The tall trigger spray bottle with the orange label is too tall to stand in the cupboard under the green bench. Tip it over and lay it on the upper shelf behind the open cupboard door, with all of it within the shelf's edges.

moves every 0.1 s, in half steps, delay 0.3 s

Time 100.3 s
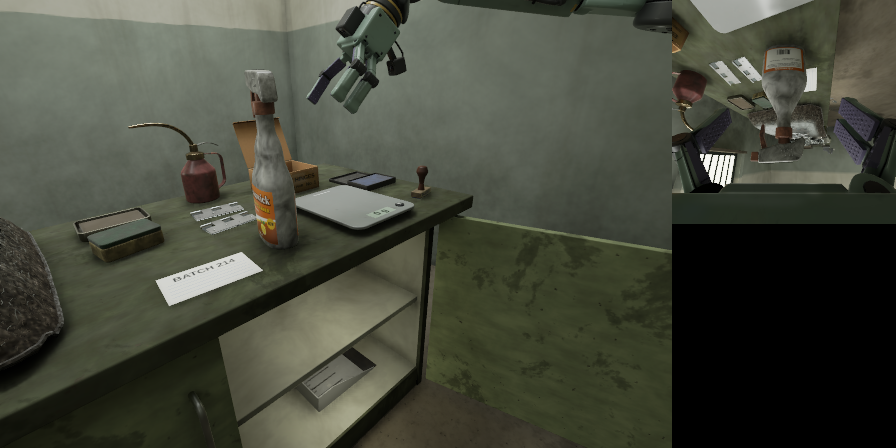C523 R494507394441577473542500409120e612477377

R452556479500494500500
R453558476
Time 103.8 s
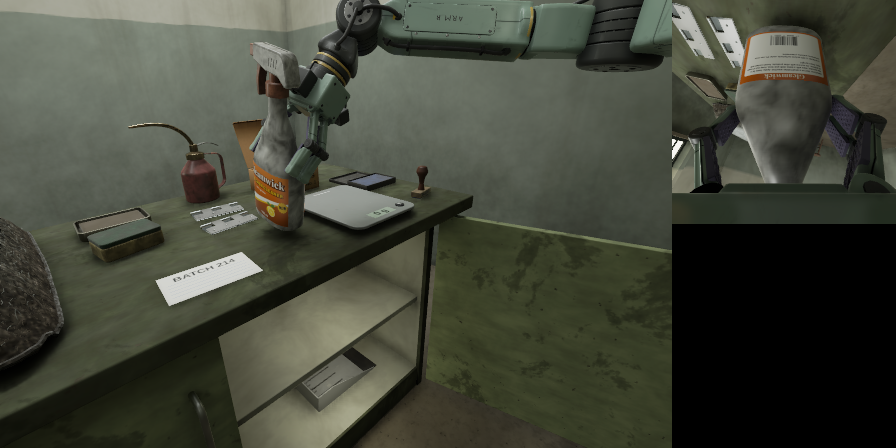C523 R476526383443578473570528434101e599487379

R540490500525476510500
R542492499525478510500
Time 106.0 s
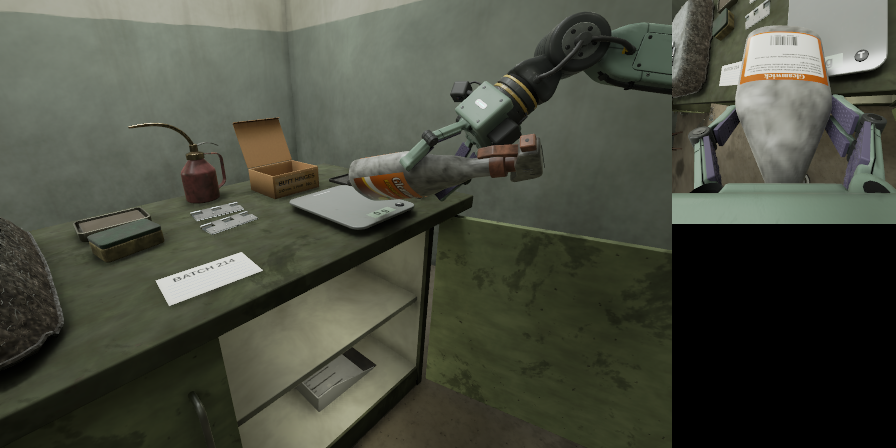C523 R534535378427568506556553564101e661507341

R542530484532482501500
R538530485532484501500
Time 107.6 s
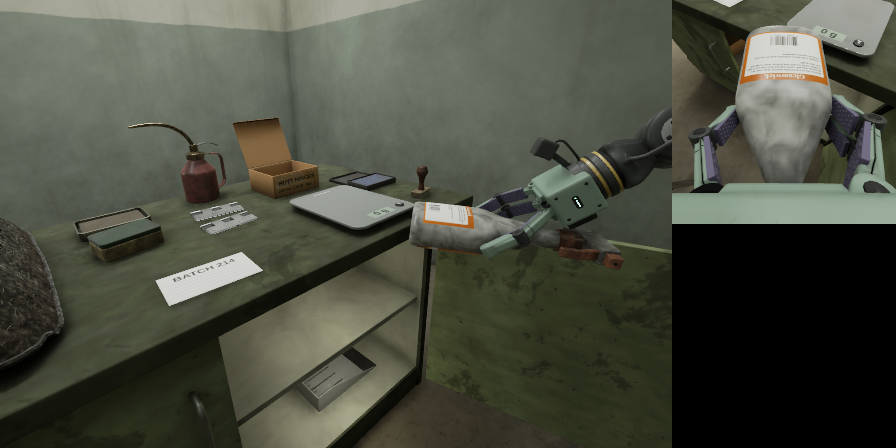C523 R554555369422559521526500596101e674517301

R500540500e501540497
R500548500e499544496
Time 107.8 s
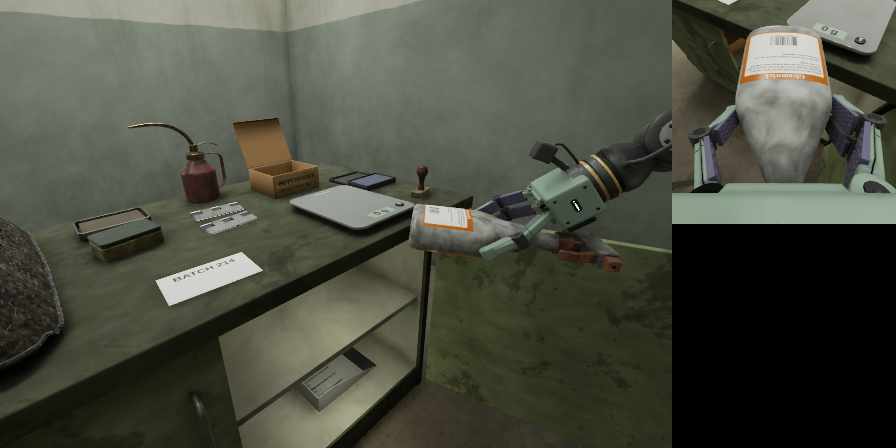C523 R554557369422559521526500596101e674518301

R502542499e499542496
R502536499e501540497
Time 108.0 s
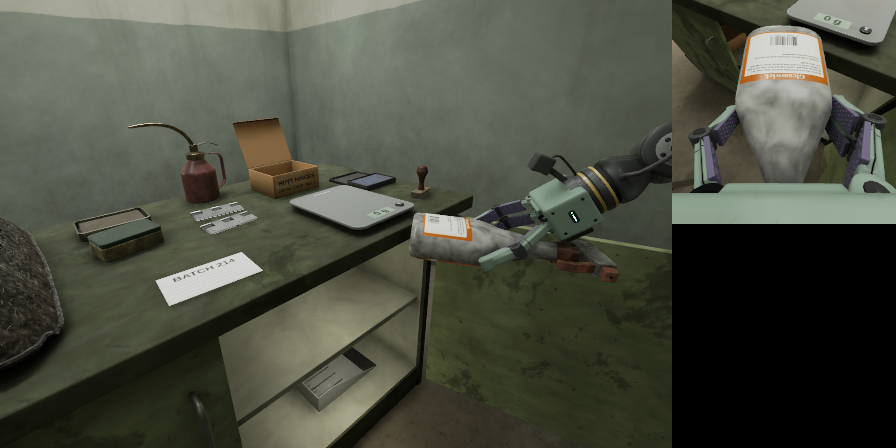C523 R555563369422559521526500596101e674524301

R500536500e502540499
R500536500e501540497
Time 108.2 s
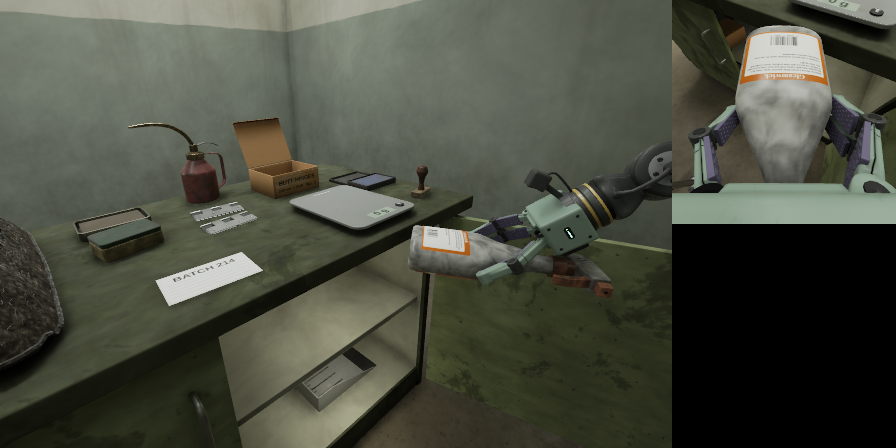C523 R555567369422559521526500596101e674527301

R502534499e501538497
R502538499e501540497
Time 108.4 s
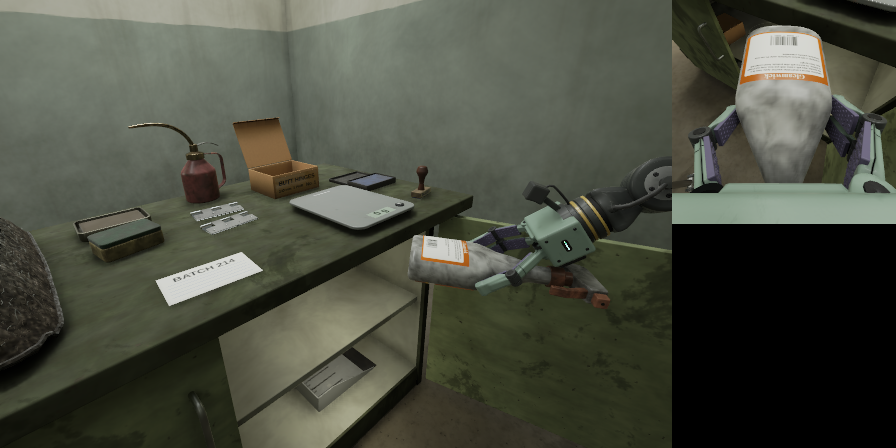C523 R555573369422559521526500596101e674533301

R500536500e501540497
R500534500e501540497
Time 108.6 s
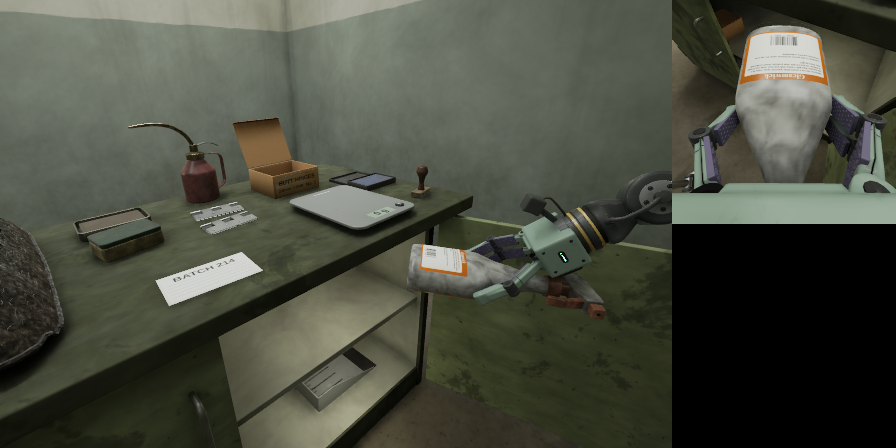C523 R555577369422559521526500596101e674538301

R500534500e501538497
R501532497e501536497
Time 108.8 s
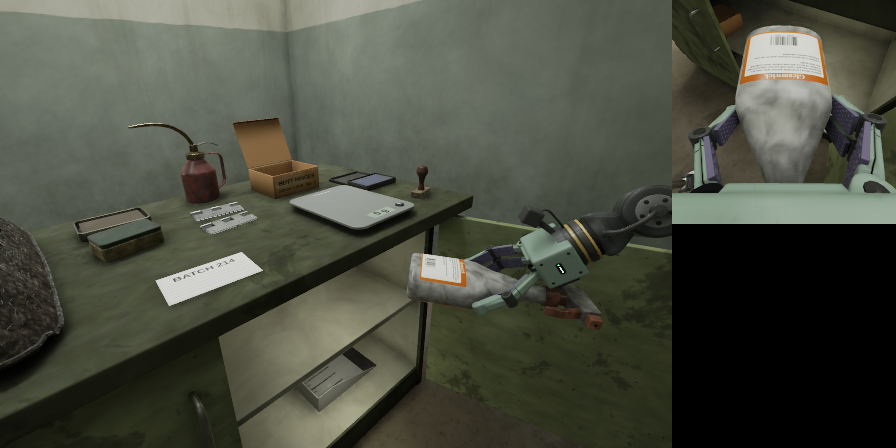C523 R555582369422559521526500596101e674542301

R501536497e501538497
R500534500e501540497
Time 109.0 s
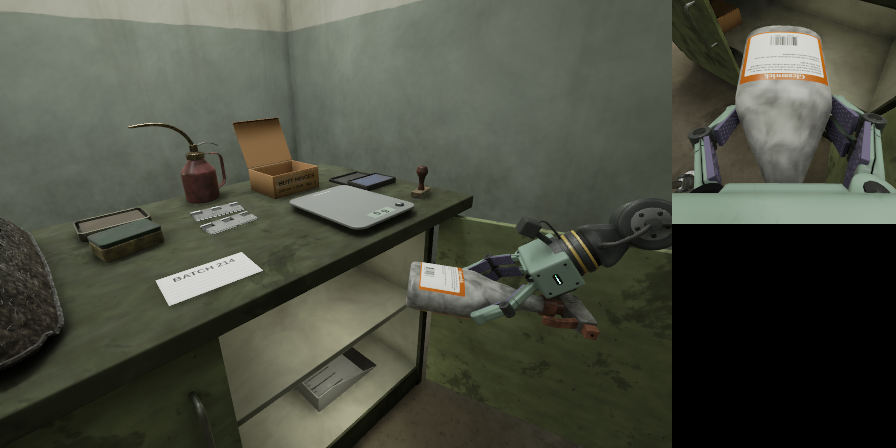C523 R555586369422559521526500596101e674547301

R500526500e502536499
R500510500e503522501
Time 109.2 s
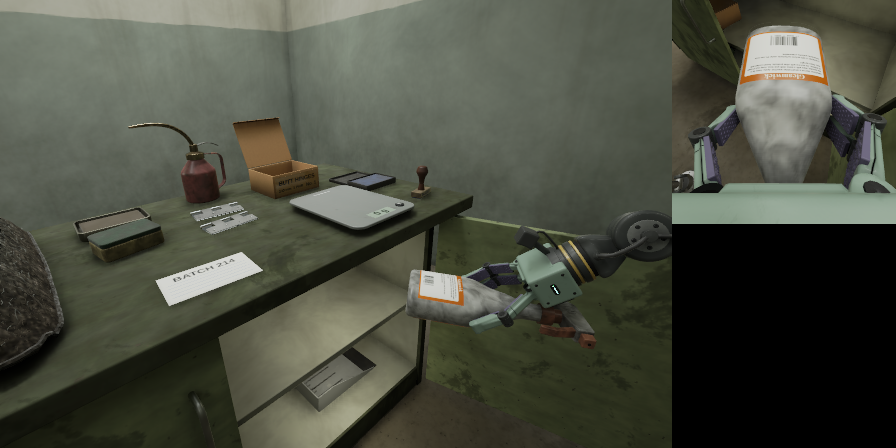C523 R555590369422559521526500596101e674551301

R502500499
hold
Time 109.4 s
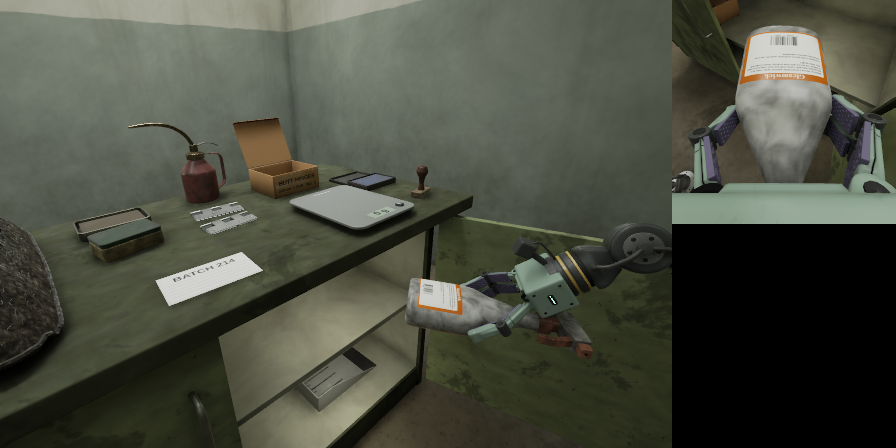C523 R555593369422559521526500596101e674553301

hold
hold
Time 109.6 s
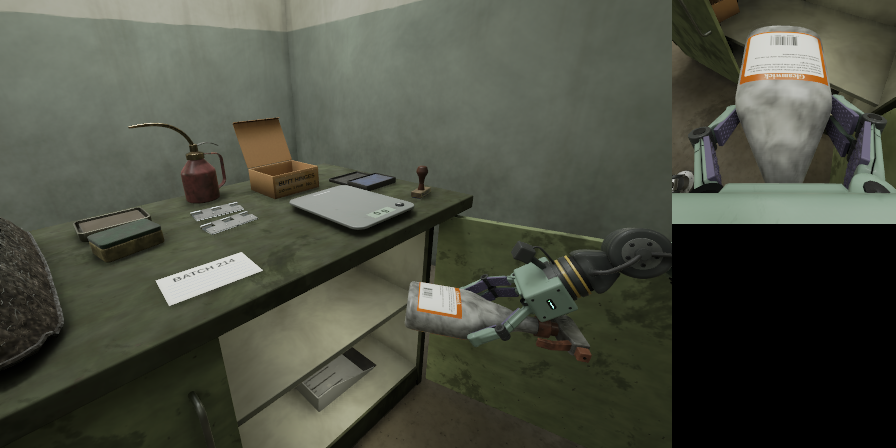C523 R554594369422559521526500596101e674556301

hold
R492508505501502502500
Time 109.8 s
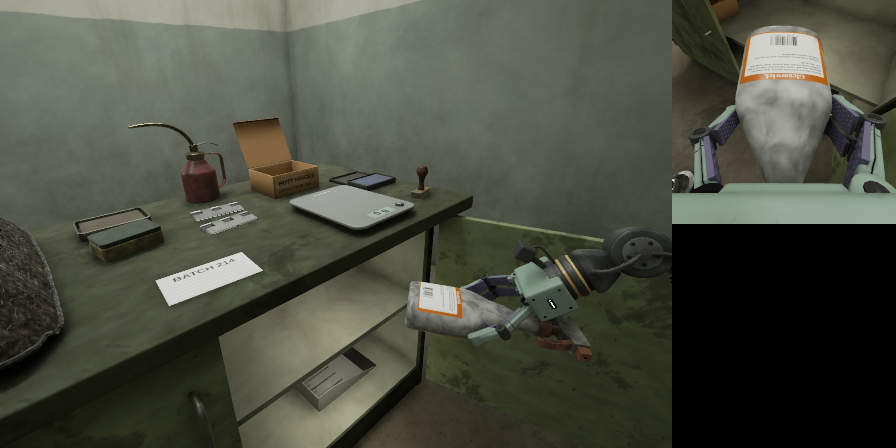C523 R555594369422559521526500596101e674556301

R484520513
R476528518499502503500
R472530523501504502500
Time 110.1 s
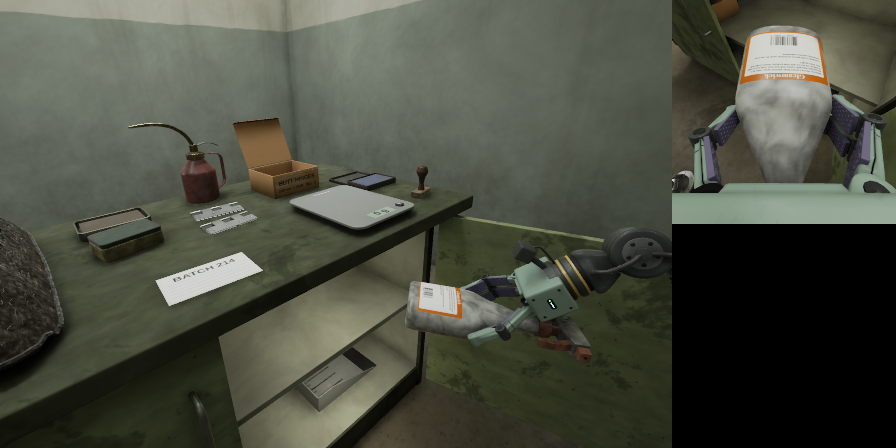C523 R555594369422559521526500596101e674556301

R467532529501508502500
R459534536501508502500
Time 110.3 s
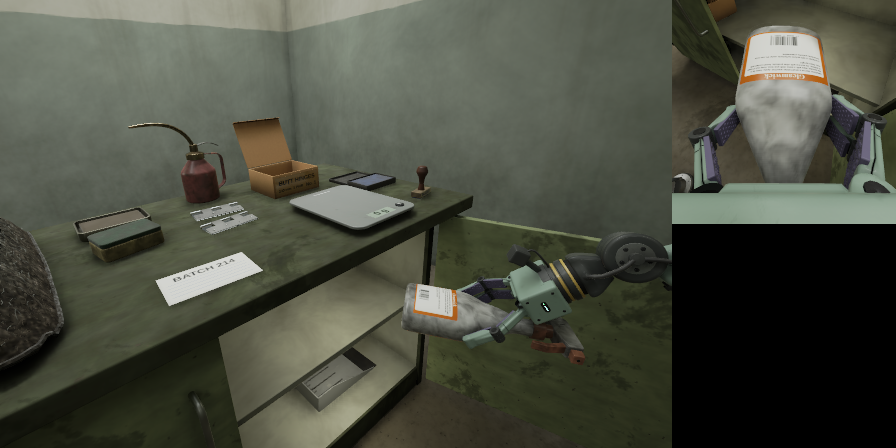C523 R553597370422559522527500596101e673558303

R451536542501508502500
R445534548501510502500
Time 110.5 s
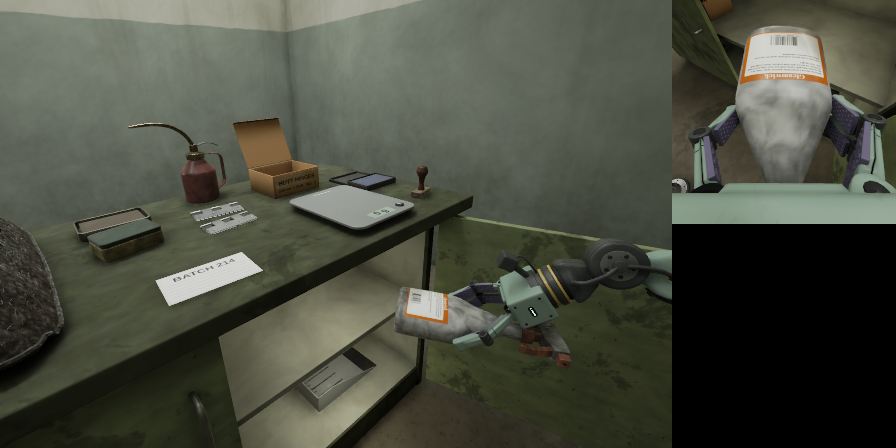C523 R549601374423559524529500596101e669564308

R438532555501514502500
R438526558501514502500e424570531
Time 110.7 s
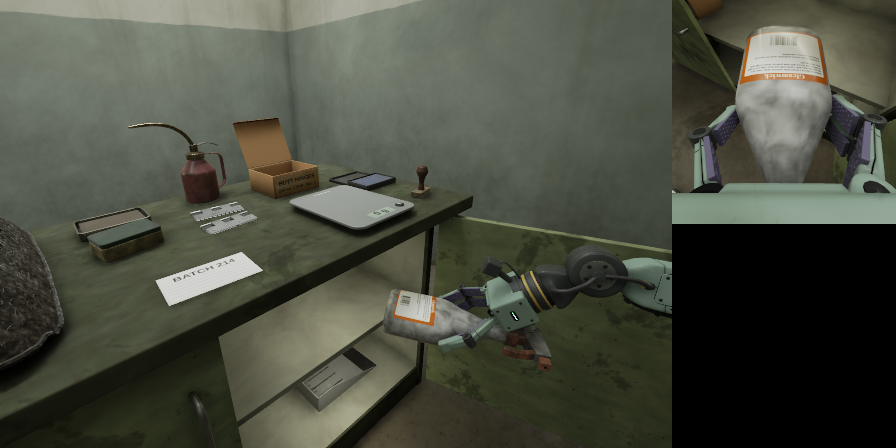C523 R544606378423559526532500595101e664570312

R435520557502514503500e420564531
R434516560502514503500e421552533
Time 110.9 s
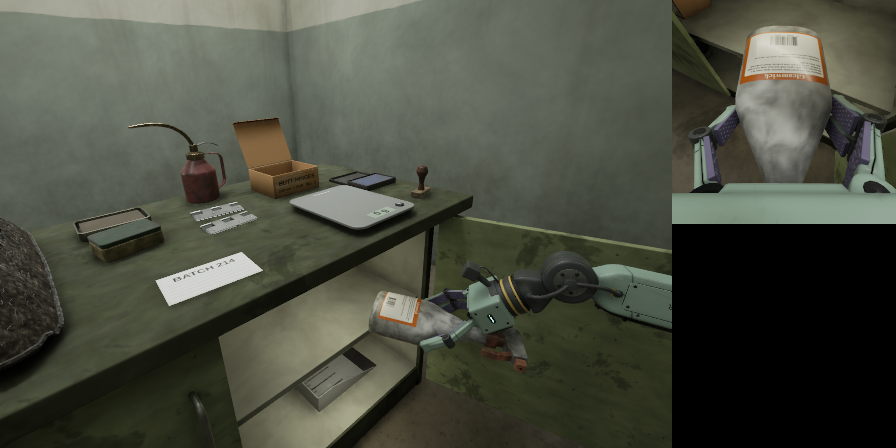C523 R537610383425559529536500593101e657577317

R433514561502514503500e417544533
R432510564502512503500e415538534
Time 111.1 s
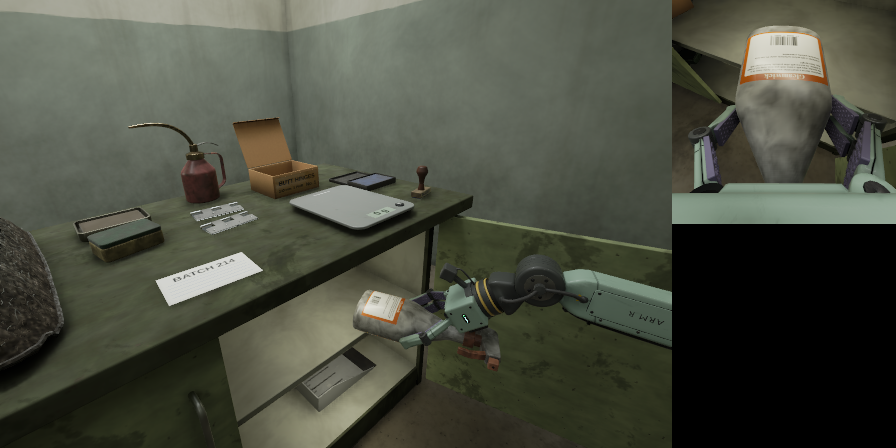C523 R532613388426559532540501592101e652581319

R432506564504512502500e416530536
R431504562503512501500e419518541
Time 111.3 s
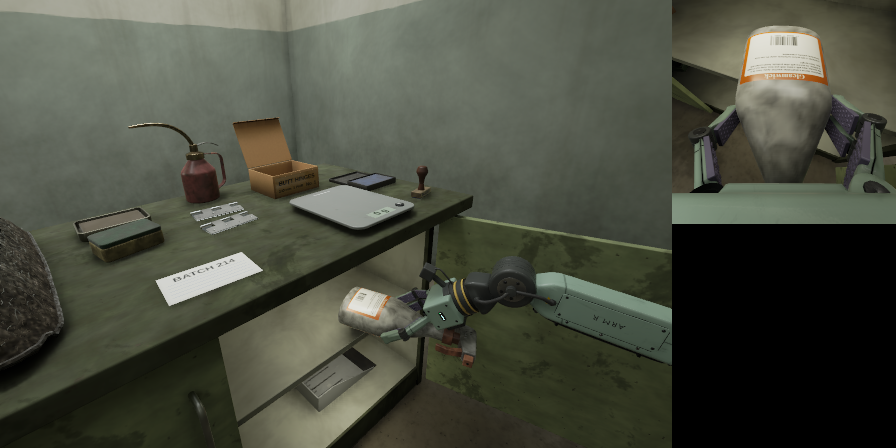C523 R522616396428559536545501589101e639589325

R433500561502512503500e423508543
R433498561502512503500e428498547
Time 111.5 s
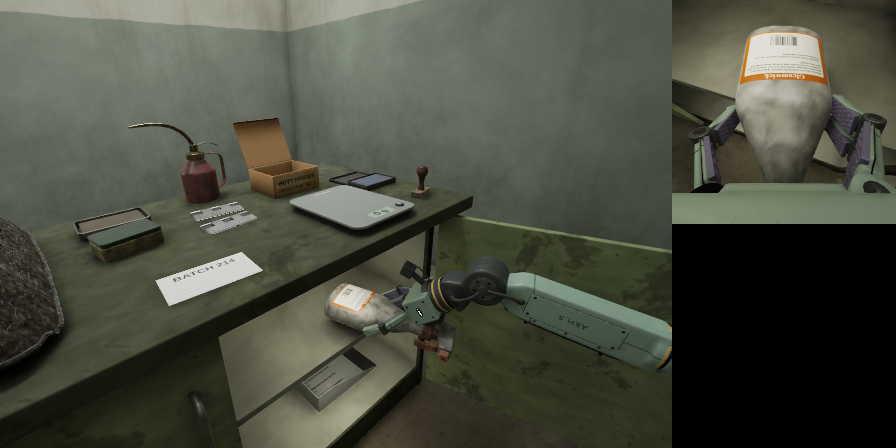C523 R514618404429559539549501587101e629592329

R433496561504510502500
R433494558504508502500
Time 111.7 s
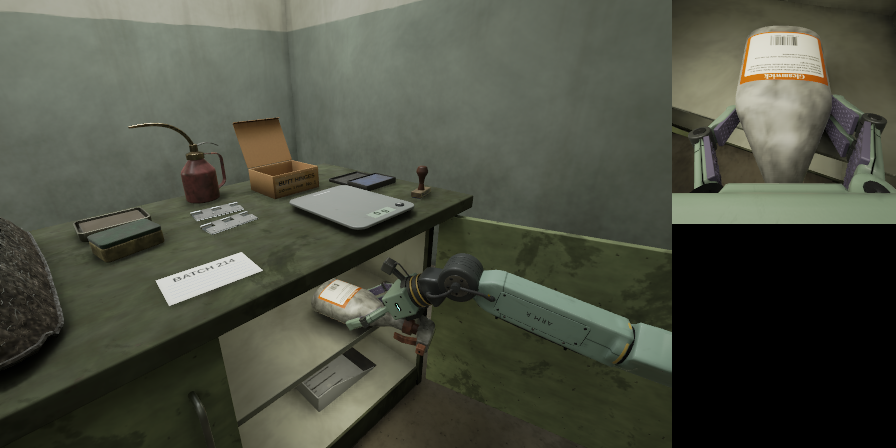C523 R506619410431559542553501585101e621593334

R438494558503506501500
R442494550502504499500
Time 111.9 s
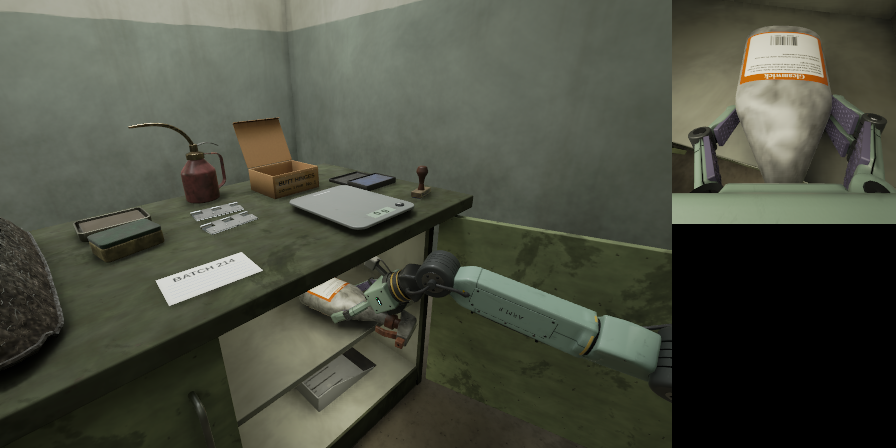C523 R499620417433559545556501583101e613592340

R450494545501502497500
R458496537498502497500
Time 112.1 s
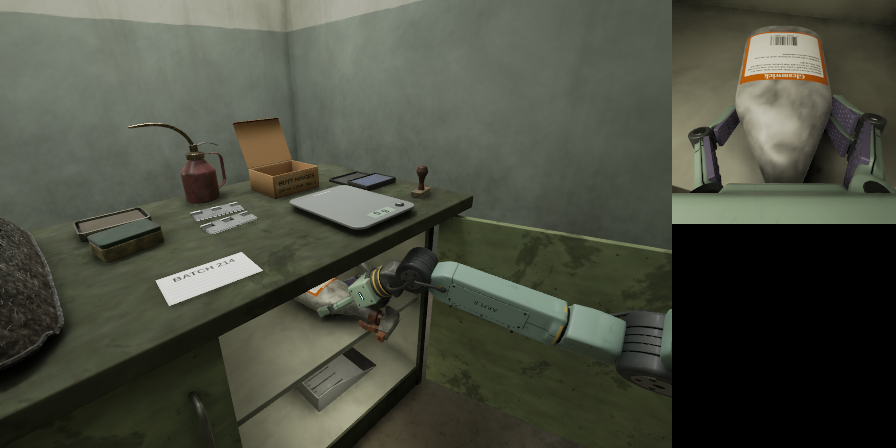C523 R493620421434559547558501581101e609591343

R465496530
R468494528499500498500
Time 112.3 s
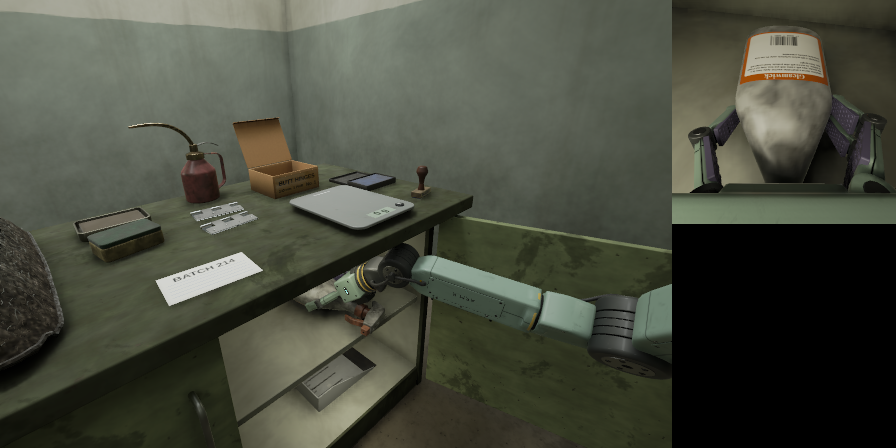C523 R485621428436560547559501581101e599585352

R477492523
R483488518
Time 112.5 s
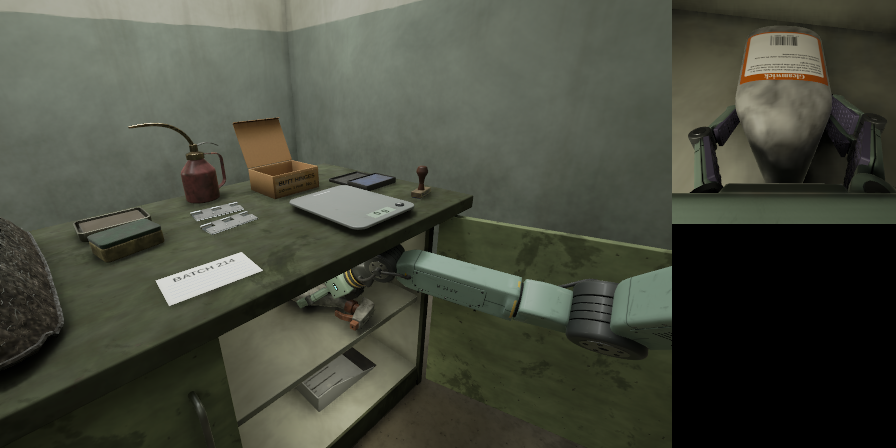C523 R481621431437562546560501580101e597583354

hold
R498490504
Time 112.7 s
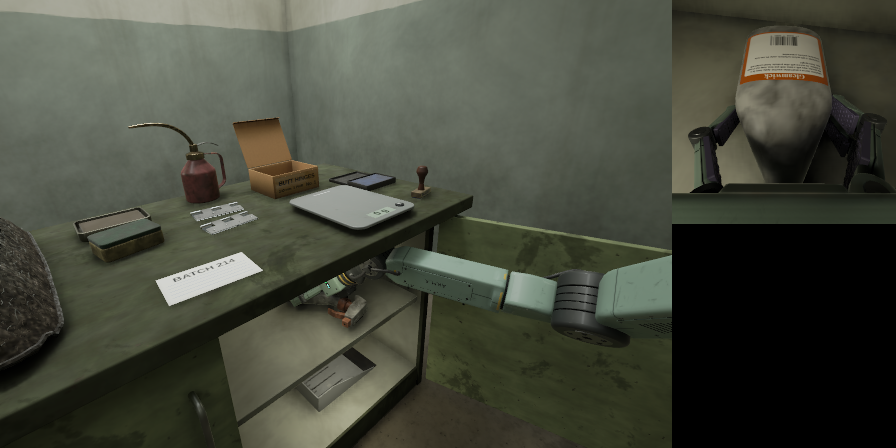C523 R478622433437563546560501580101e592580357

hold
hold
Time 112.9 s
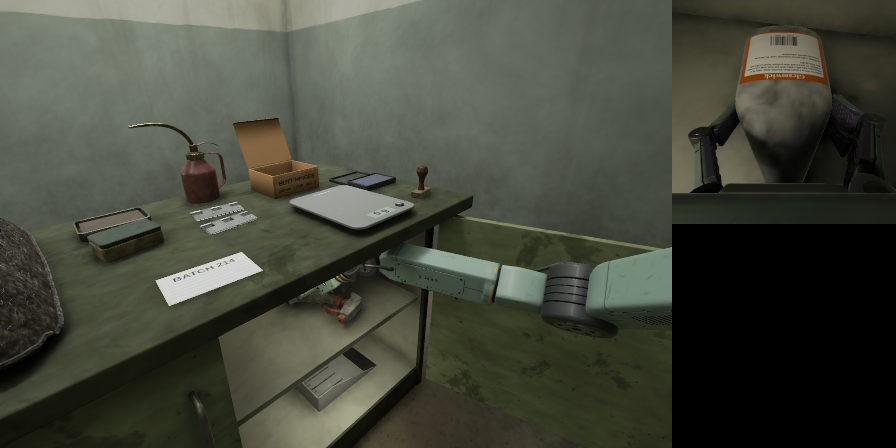C523 R475622436437563546560501580101e589578358

hold
hold
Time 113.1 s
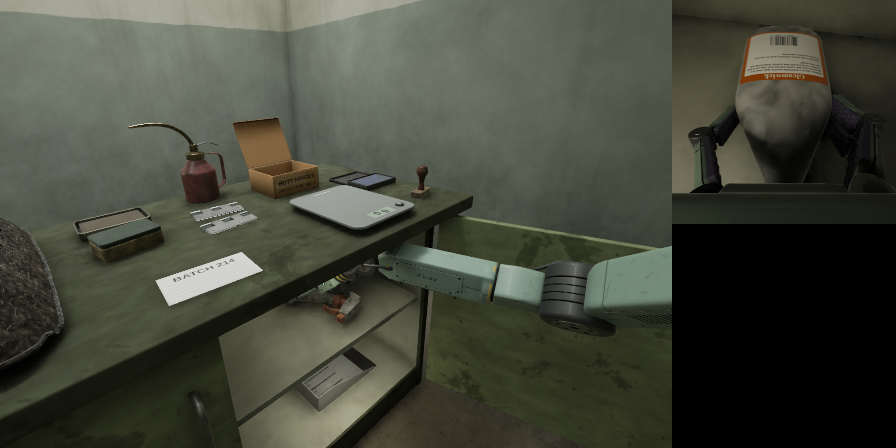C523 R475622436437563546560501580101e589578358

R503494501
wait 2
R500494500502500499500
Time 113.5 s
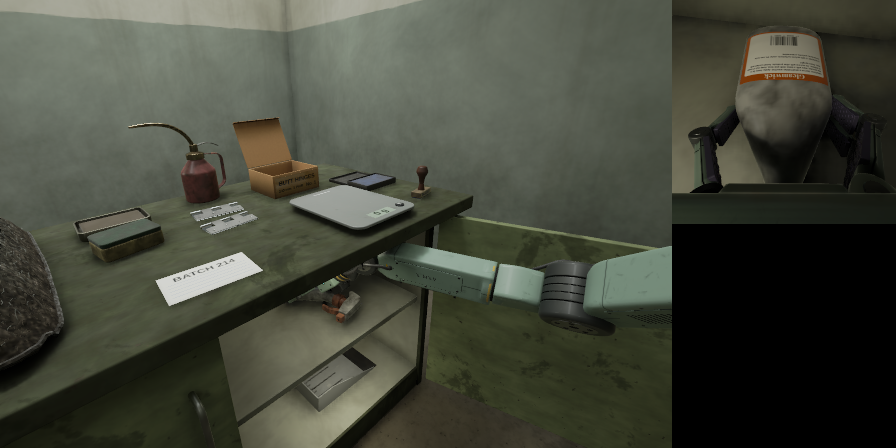C523 R475621436437563546560501580101e589578358

hold
hold
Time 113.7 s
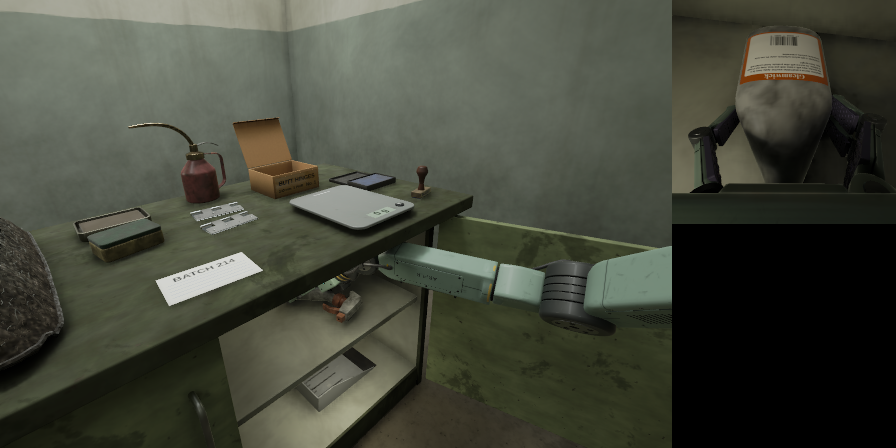C523 R475621436437563546560501580101e589578358

R500498500
R500502500
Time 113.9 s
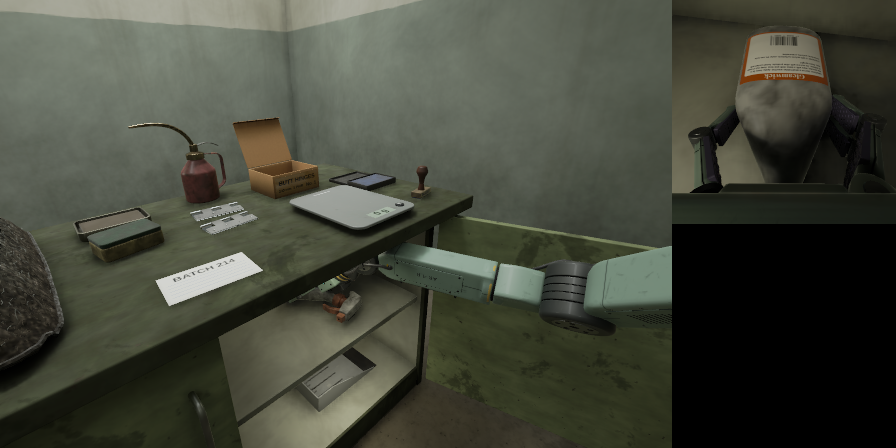C523 R475621436438563546560500580101e589578358

R502506499
R502506499
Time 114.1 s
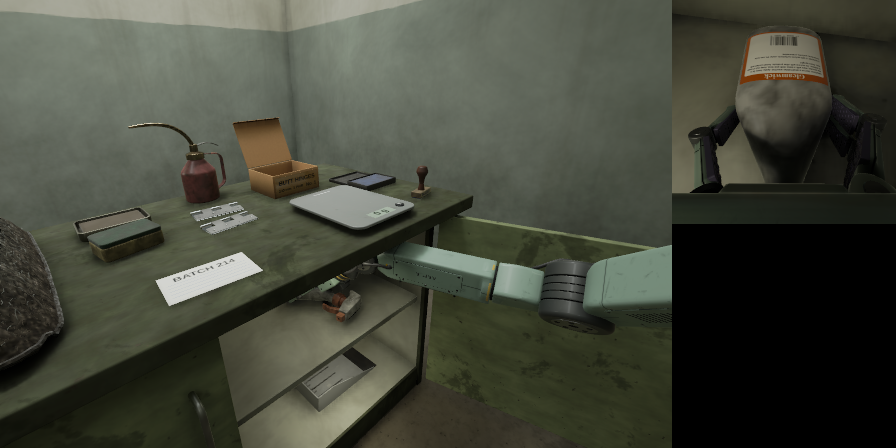C523 R475621436438563546560500580101e589578358

R500506500
R500506500
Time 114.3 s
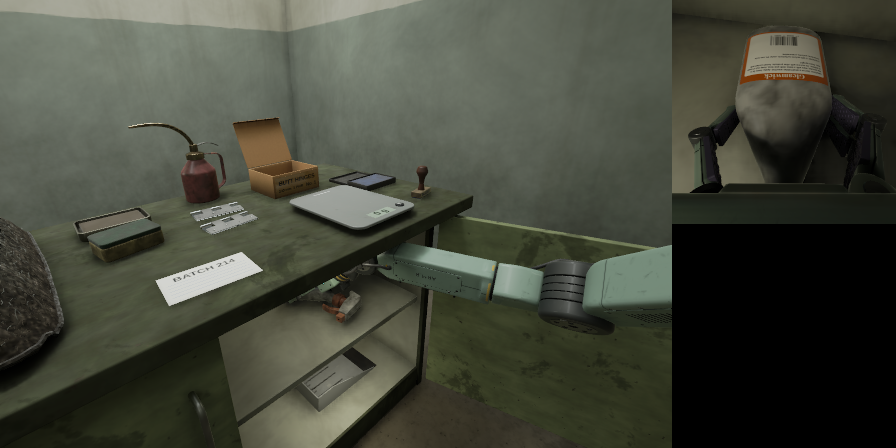C523 R475622436438564546560500580101e589578358

R502496499
hold
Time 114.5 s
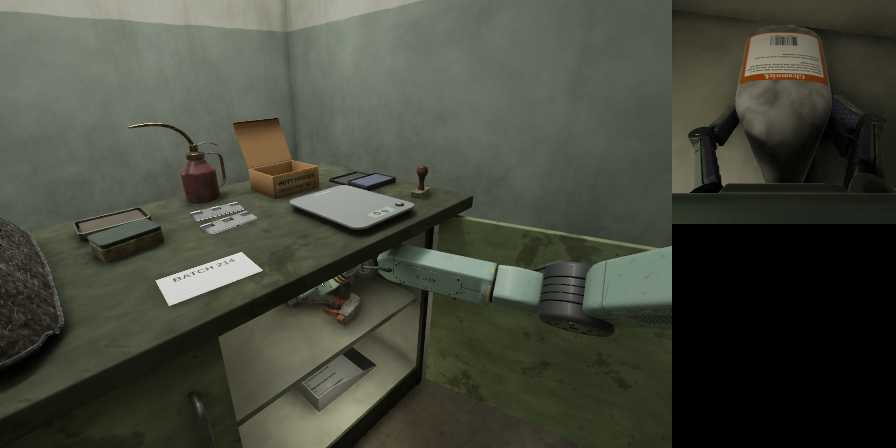C523 R475623436438564546560500580101e589579358

hold
hold
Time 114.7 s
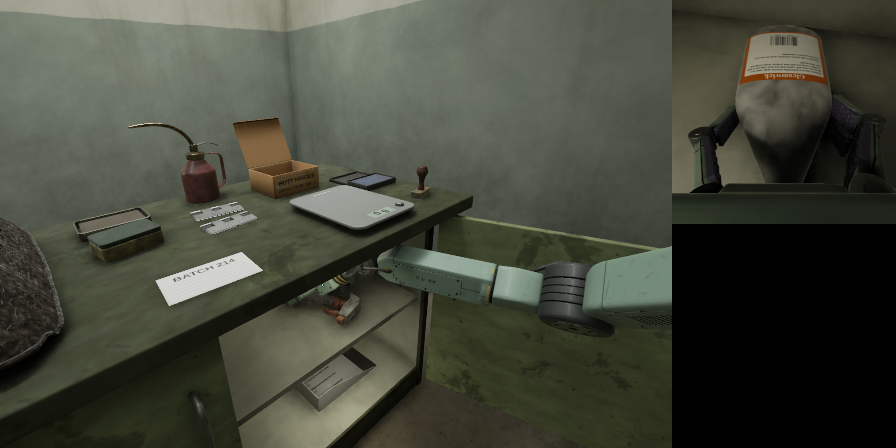C523 R475623436438563546560500580101e589579358

hold
hold
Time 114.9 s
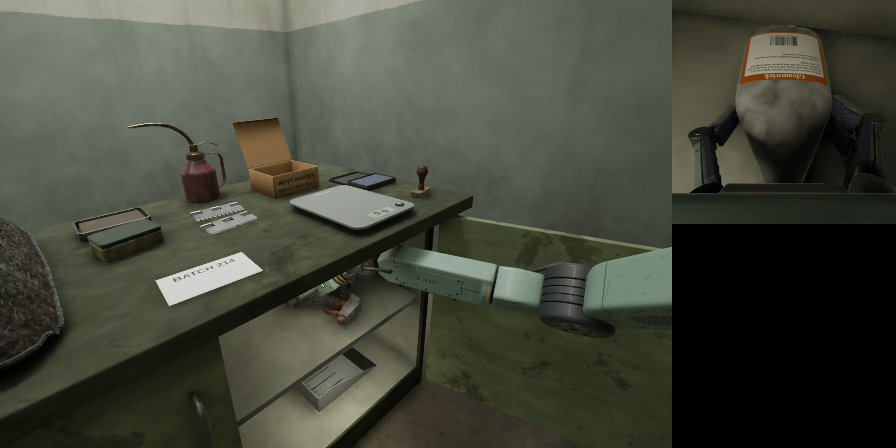C523 R475623436438563546560500580101e589579358

R500496500501500502519
R500500500500500500500
R500502500
hold
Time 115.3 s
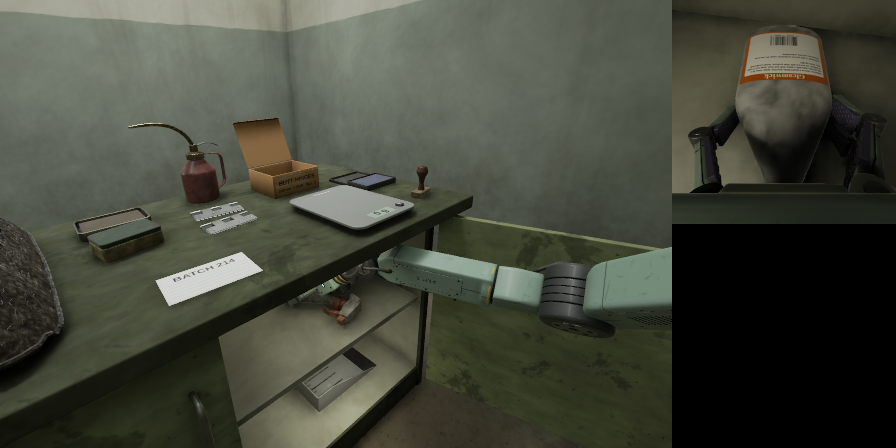C523 R475623436437563547560500580102e589579358

hold
hold
